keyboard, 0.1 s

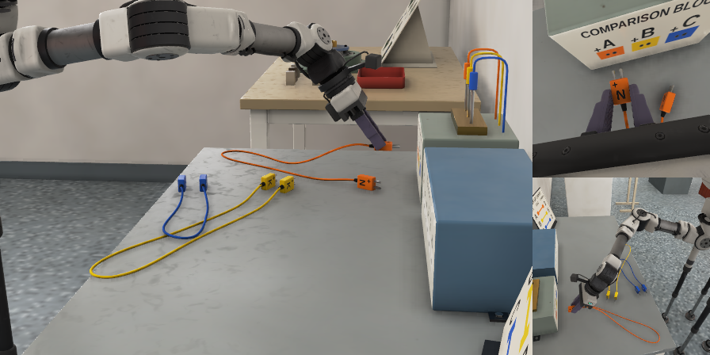R 208 376 1532, 57 81 -11, -17 -1 -99, 24. Camera 452, 0 28 96, 100 2 0

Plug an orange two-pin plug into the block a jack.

> d5 f6 x24
